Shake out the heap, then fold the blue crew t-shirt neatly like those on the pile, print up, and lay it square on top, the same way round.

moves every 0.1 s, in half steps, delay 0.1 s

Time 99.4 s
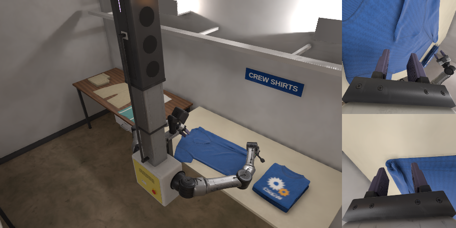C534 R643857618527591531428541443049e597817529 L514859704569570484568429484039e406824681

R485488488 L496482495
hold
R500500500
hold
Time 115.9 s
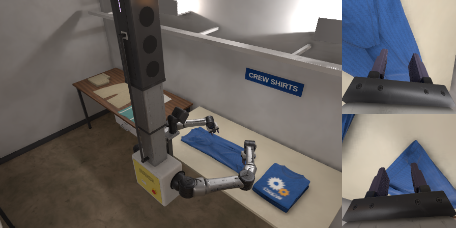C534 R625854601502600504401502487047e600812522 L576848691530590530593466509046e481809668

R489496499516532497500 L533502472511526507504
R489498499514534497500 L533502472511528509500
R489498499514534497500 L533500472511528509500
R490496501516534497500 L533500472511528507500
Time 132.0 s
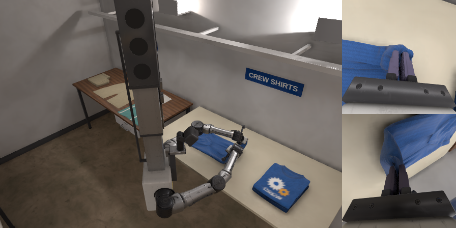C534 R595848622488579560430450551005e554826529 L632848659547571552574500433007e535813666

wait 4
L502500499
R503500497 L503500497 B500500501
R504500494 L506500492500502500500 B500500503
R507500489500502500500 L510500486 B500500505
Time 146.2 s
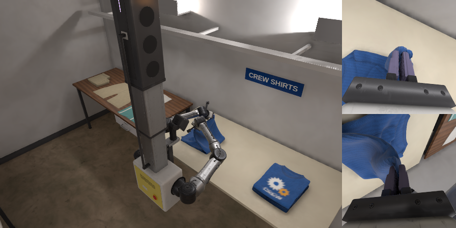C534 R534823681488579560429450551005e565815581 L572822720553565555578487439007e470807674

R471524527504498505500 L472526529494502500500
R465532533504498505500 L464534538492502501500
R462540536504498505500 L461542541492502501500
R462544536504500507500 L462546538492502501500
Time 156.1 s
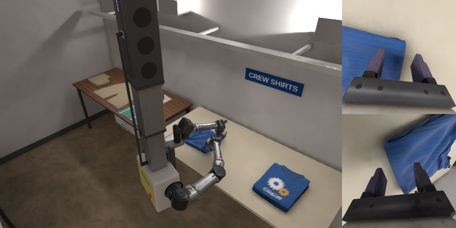C534 R560865663480585549438450561058e560836560 L592865701513593534571515431057e506820667

R484518514500498500504 L491526499504500507500
R478526516 L487536500505500509500
R483530512500500500500 L489538504505500509500
R490530508 L492538503
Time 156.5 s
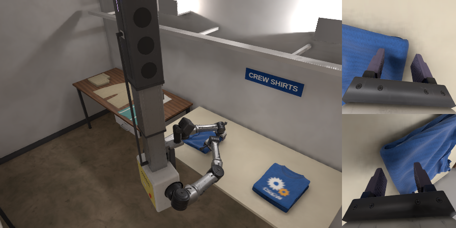C534 R557868665479585549438450561058e558837562 L591869701510592537570520431057e506822666

R497528503 L496530501
R499522503 L497522503
R499516503 L499512503
L501504502
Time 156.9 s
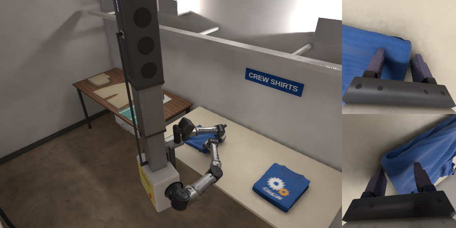C534 R555874667480585549438450561058e556840563 L590876701508592538569522432057e507826666

R500504500500500500496 L500502500500500500493
R500506500 L498502501
R497508503500500500485 L495502504500500500485
R496508506 L494502506
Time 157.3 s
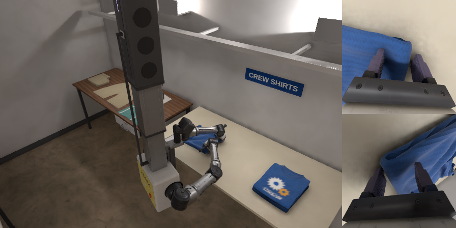C534 R555874667480585549438450561061e555840563 L589877701508592538569522432052e506826666

R491508510502500499480 L492500509500500500487
R489506512 L492500509
R494502508500500500490 L494500508500500500490
R498502505 L496500506500500500490
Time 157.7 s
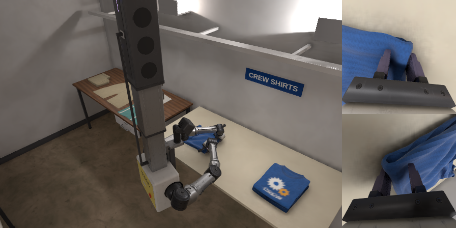C534 R554875668480585549438450561038e554840565 L588877703508592538570522432035e505826667

R496502506502500499490 L494500506500500500490
R494504506 L492502507
R492504507500500500490 L492502507500500500491
R494504506498500501490 L494502506500500500491
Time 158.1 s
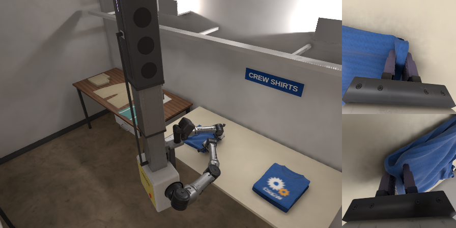C534 R553876670480585549438450561016e552840566 L587877704508592538569522432014e504826668

R494504506500500500494 L496502506500500500494
R495504504500500500494 L497504503500500500494
R496504499500500500495
R497504499500500500495
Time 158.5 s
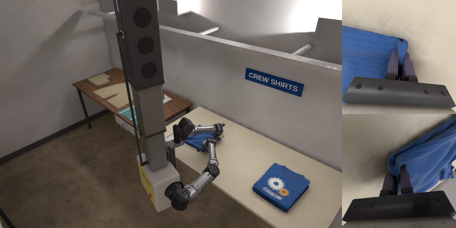C534 R552876671480585549438450561009e551840567 L586877705508592538570522432009e503826669

R497506499500500500495
hold
hold
L498502501e500492500
R497496499e501486502 L498494501e500484500
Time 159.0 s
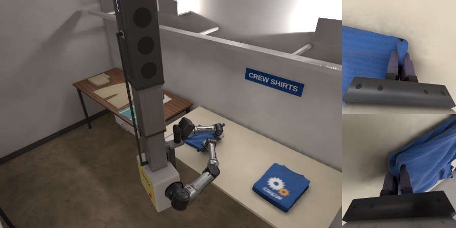C534 R552876671480584550438450560009e551840567 L586877705508592538569522432009e503826669

R497482499e501470502 L498478501e500474500
R500464500e501456502 L498462501e500460500
R500450500e501452502 L500448500e498452501
R502442499e502450499 L502442499e499450503
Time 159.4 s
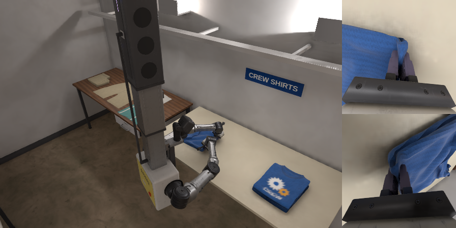C534 R552871671480585549438450561009e551835567 L586871705508592538569522432008e503821669

R500444500e502450499 L500446500e500450500
R500450500e500452500 L500452500e500452500
R500454500e500454500 L500456500e500454500
R500460500e500456500 L500458500e500458500
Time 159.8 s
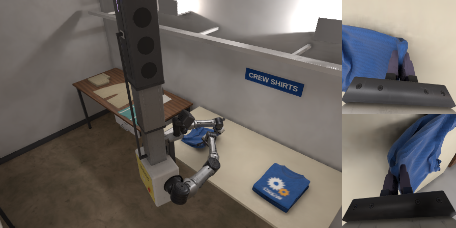C534 R552859671480585549438450561009e551824567 L586860705508592538569522432008e503810669

R500470500e498462501 L500468500e501462497
R500486500e498478501 Le501478497
L500498500
hold
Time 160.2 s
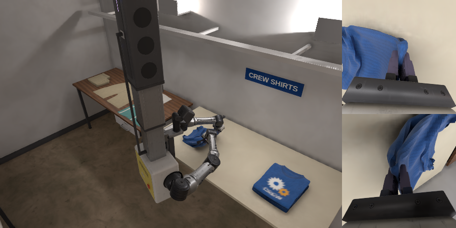C534 R552854671480585549438450561009e551817567 L586855705508592538569522432008e503803669

hold
hold
hold
hold
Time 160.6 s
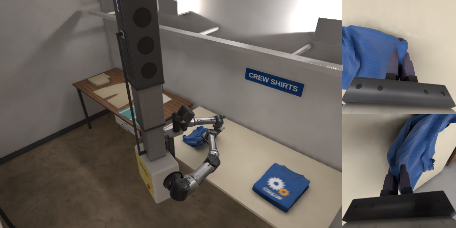C534 R552854671480585549438450561009e551817567 L586855705508592538569522432008e503803669

hold
hold
R501484497498500501500 L501484497
R500468494497498499500 L502468493
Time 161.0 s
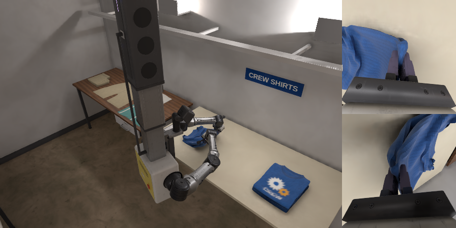C534 R552854671480585549438450561009e551817567 L586855705508592538569522432008e503803669

R501450489497498497500 L502452493500498500500
R500444487495498498500 L501446491
R502438487495498498500 L501438489497498499500
R499436485494496496500 L501434489
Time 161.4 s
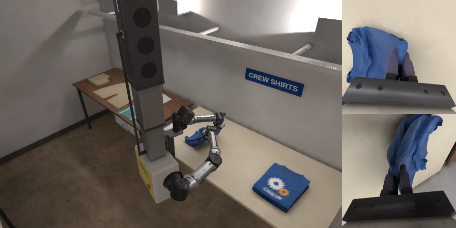C534 R552845669481586547437452561009e554813566 L586846704508592538570522432008e503799670

R499434485494496496500 L499432490500496500500
R501434485495496498500 L502434487
R502434482495498498500 L502436487500498500500
R502434482494498496500 L501434485498498501500
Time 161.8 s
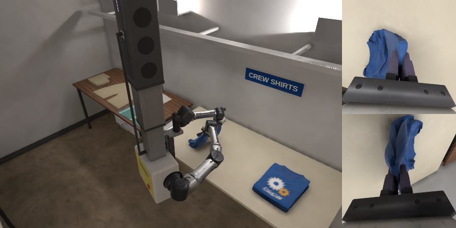C534 R552830665482588543434457561009e556806565 L586831701507592537572521433008e502792670

R502434482494496496500e509454495 L499434485498496501500
R502436480494494496500e509454495 L499436485497496499500e504460494
R504436480494494496500e507458496 L499436485497496499500
R502436480494494496500e502458495 L499434484498494501500
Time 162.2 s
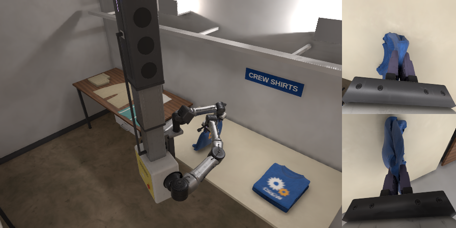C534 R552816661484591539431461561009e558797564 L586817698507593536573520435008e503785669

R504434480494496496500 L499436484498494501500
R505436477494496494500 L499438484498494501500
R505434477496494493500 L498434482497496499500
R505438477496494495500 L498434482497496499500
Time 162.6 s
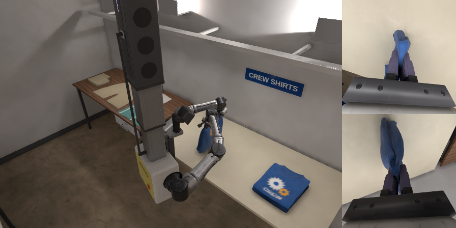C534 R553804657486592535428466560009e559788564 L586805695505594535575519437008e504778667

R507438477494496496500 L498436482498494501500
R506438475494496496500 L498436482498494501500
R505440477494494496500 L498440482
R505446479496494495500 L496446482498496501500
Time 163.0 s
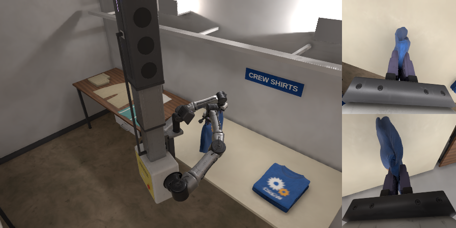C534 R555790652488594532424471559009e559779562 L585790690504594533578518440008e506771663

R504456482496496495500 L497456486
R506468485497498497500 L499470490500496500500
R502484493 L500484494
R499494498
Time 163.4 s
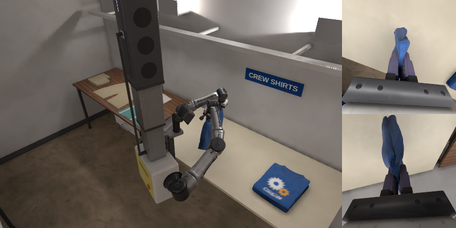C534 R556781648490595529422474557009e558773561 L585782687503594533579517442008e507766659

hold
hold
hold
hold
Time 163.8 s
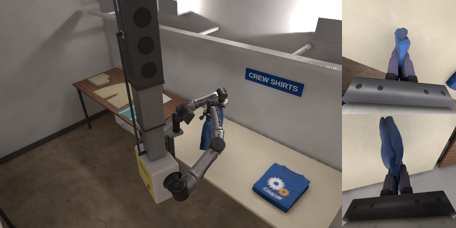C534 R555781648490595529422474557009e558773561 L585781687503594533579518442008e508766659

hold
hold
hold
L500498500
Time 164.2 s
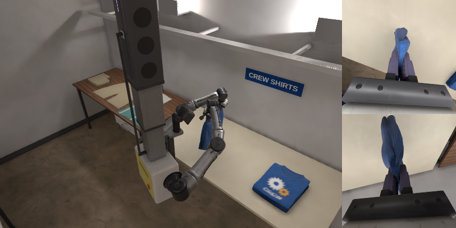C534 R555781648490595529422474557009e558773561 L585782687503594533579518442008e508766659

hold
hold
hold
hold
hold
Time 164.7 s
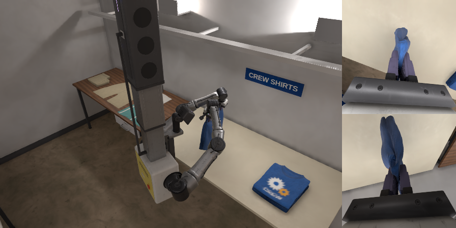C534 R555781648490595529422474557009e558773561 L585781687503594533579518442008e508766659

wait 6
B500500493
B500500477
B500500459
B500500449
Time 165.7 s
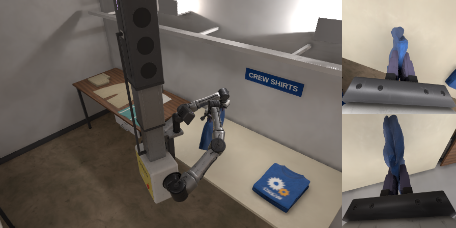C534 R559781644491595529425474560009e558773559 L590781682505594533577518438008e510766658

B500500449
B500500461
B500500479
hold
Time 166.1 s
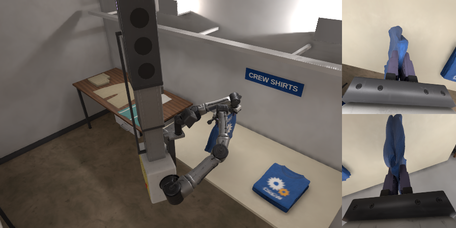C534 R572781630495595530433474570009e560773545 L608781663509594532568518429008e526766649

hold
hold
hold
hold
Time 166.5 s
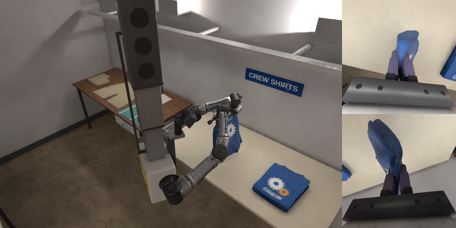C534 R572781630495595530433474570009e560773544 L608781664509594532568518429008e527766649

hold
hold
hold
hold
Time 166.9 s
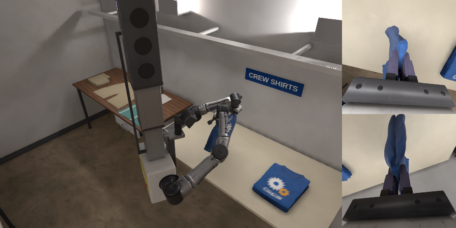C534 R572781630495595530433474570009e560773544 L608781664509594532568518429008e527766649

hold
hold
R509498489498496494500 L504496494497498497500
R519494475497492491500 L506494487495496491500
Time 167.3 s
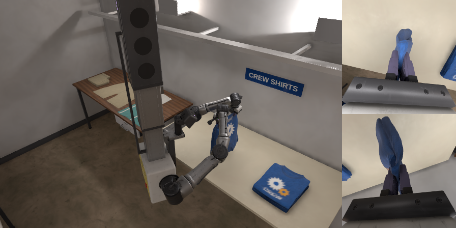C534 R572781630495595530433474569009e560773544 L608781664509594532568517429008e527766649

R527490461493490486500 L509490478494494487500
R532490453492486484500 L512490473491492486500
R535490448492484482500 L512488468488492485500
R540490444491484480500 L514488466488492483500
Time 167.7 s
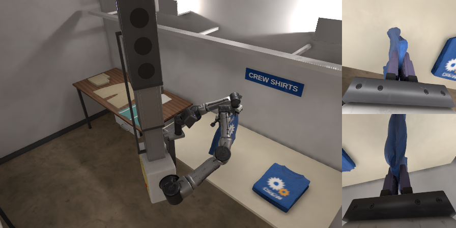C534 R578779622503596526425485564008e563772539 L610779659516595527573507432008e527766649

R540488444490484478500 L513488464490490482500
R539488442490482478500e521486450 L512490462490490482500
R537490443491482480500e520474440 L511490458488490483500
R539490442491484480500e516472437 L510490456488492483500
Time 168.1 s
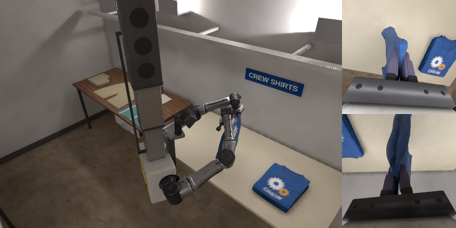C534 R586777610515597521416501554008e568770529 L612777651526594521577493437008e526766650

R539490442491484480500 L512490454490492482500
R539492442493482479500 L510494454490490484500
R539492440493482479500 L509492452488490483500
R539494440491484480500 L511494452488490483500
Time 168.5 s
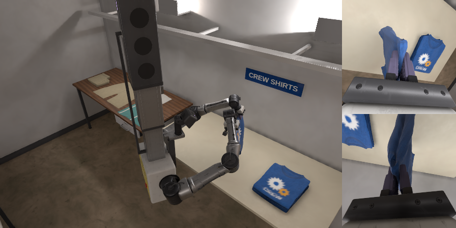C534 R595776597527595518411517543008e572766517 L615775641536592516580478444008e526768651

R539494440491484480500 L510492450488492483500
R539494440491482480500 L510494450490492482500e499502503
R541494440490484478500 L510494448490490482500
R541494440492484477500 L509496446488490483500
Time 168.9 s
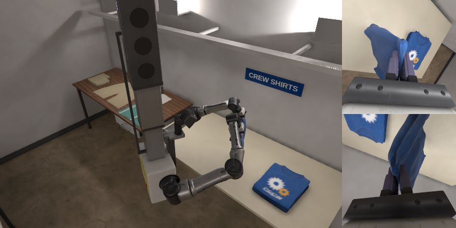C534 R603774585538591517410532531008e575766505 L617774631547587512579464451008e526769651

R540496438493484479500e506498437 L508498444488492483500
R540498438491484480500 L510498444490492482500
R540498438493486479500 L510496444490492482500
R540498438495488479500 L510496442490492482500
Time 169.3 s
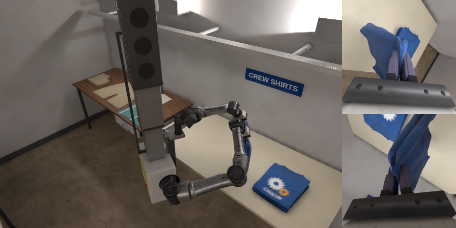C534 R611774572550585516414548518008e576767492 L619774619557582509577451460008e527771651

R541498435497492480500 L507498440492492482500
R541498435497492480500 L508500436491492480500
R539498436497492480500 L507500434489492480500
R539500436497492478500 L506500430489492480500
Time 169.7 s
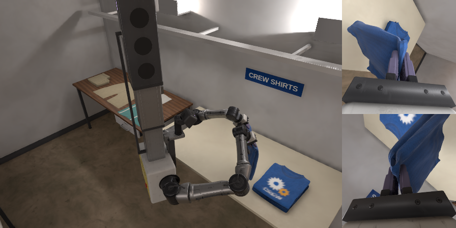C534 R619773560560578518420558512008e576769478 L620773608566575507572440467008e530773648

R540500433497492478500 L505500428492492482500e513502476
R540500431497492478500 L504500425491492480500e514500474
R540500431495492480500 L502500425491492480500
R540502433495494480500 L500502422489494480500
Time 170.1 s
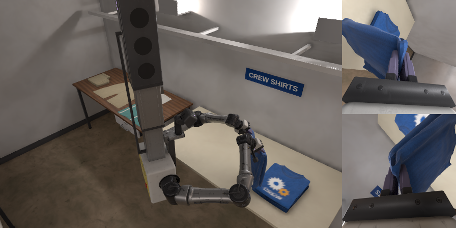C534 R628773544571567521431572505008e574773464 L621773591577564507564426477008e533773643

R540502431497494478500 L502502419492494482500
R539502429497492478500 L501502417492492482500
R539504429497492480500 L500504413491492480500
R541504429497492480500 L500504413489492480500
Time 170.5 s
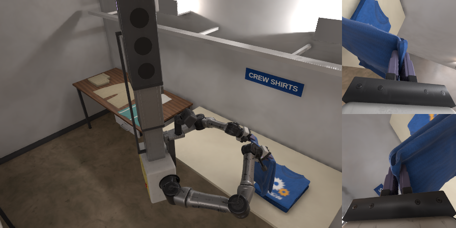C534 R635774532578558523440580500008e571778451 L622774576583555507555418484008e537775634

R539504429497492478500 L499504411489492480500
R539504429497492478500 L497504412491492480500
R540506427497494478500 L496506408491492480500e515502432
R540508427497494478500 L495506406492494482500
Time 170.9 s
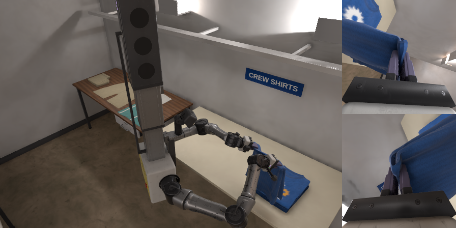C534 R644775515585545527454589494008e566784440 L621775555590542509542410494008e541777622

R537506430497494480500 L497504410492494482500
R535506435498494482500 L497504417492494484500
R529506448497496486500 L496504434493494486500
R522504461499498490500 L496504451496496489500
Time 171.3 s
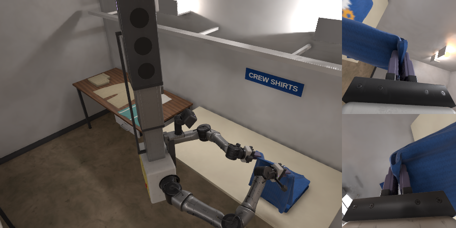C534 R652776502589534531467594491008e560789431 L621776536594531512531405502008e544778606

R514502480500500494500 L498502475498498494500
R508502491 L497500492
hold
hold
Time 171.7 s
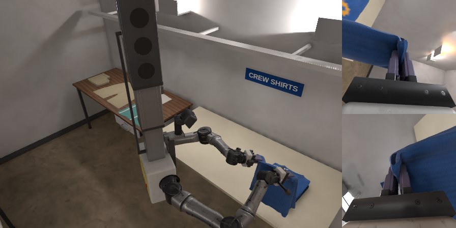C534 R653777498590531532471595490008e558790428 L621777531595528513527404504008e544779599

hold
hold
R504500501
hold
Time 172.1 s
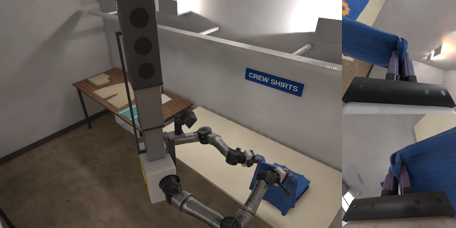C534 R653777498590531532471595490008e558790428 L621777531595528513527404504008e544779599

hold
hold
hold
hold
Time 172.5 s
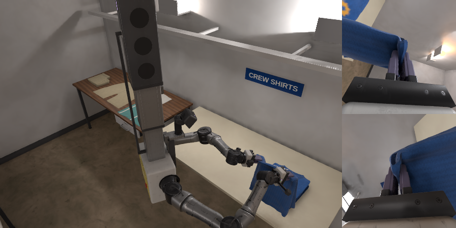C534 R654777498590531532471595490008e558790428 L621777531595528513527404504008e544779599

hold
hold
hold
hold
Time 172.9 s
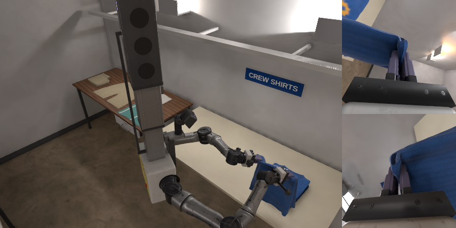C534 R654777498590531532471595490008e558790428 L621777531595528513527404504008e544779599

hold
hold
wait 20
R485496493 L480494496
R467492484e476492474 L462490488
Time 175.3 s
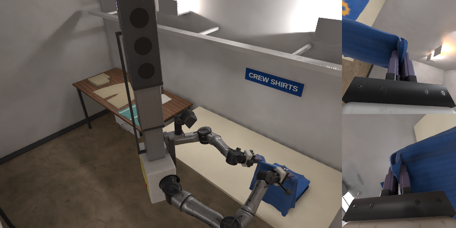C534 R653777498590531532471595490008e558790428 L621777531595528513527404504008e544779599

R466492480 L461492484
R489498491 L483496493
R551500544 L545498546
R611498601 L607496603e500504551
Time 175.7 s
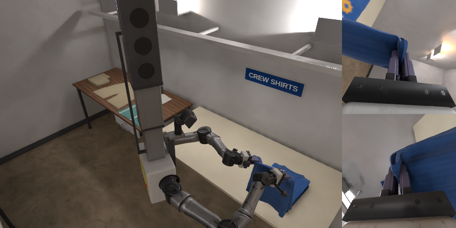C534 R648776495590531532471595490008e554789424 L616776529595528512527404504008e544778598

R645498638 L642496642
R630498625 L627496630
R593500586499502498500 L589500594
R567502559 L563502567
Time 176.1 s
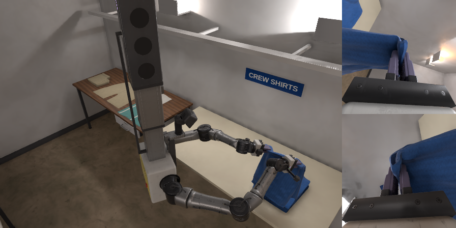C534 R675775521589531533471595490008e573787452 L642775554595528513528404504008e544780606

R563500554e529480602 L559500562
R565498560 L563496565
R567496559 L563496567
R548518543 L547516550
